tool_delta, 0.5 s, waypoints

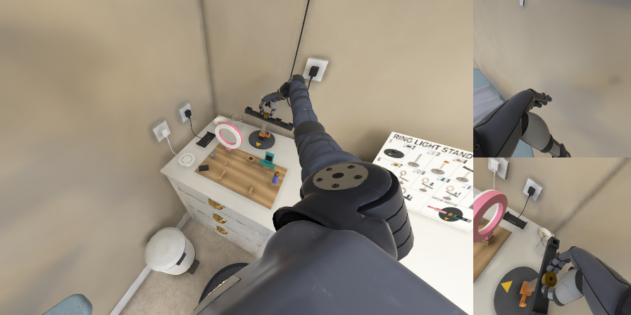R 165 504 749, -3 100 1, -76 -2 65, 28, tips 16 25 125, 23 68 125, 6 68 126, -10 40 66, -21 39 60. L -625 276 -131, -35 61 70, 89 0 45, 96, tips 15 12 123, 21 -106 124, 4 -106 125, -13 -107 122, -28 -104 102. Base. Head -42 49. Camera 705, 0 76 65, 100 0 0

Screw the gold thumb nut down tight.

R500500501500500585482t501512497i500494499m500494498r500500496l501501495 L500500500t500500500 B500500500
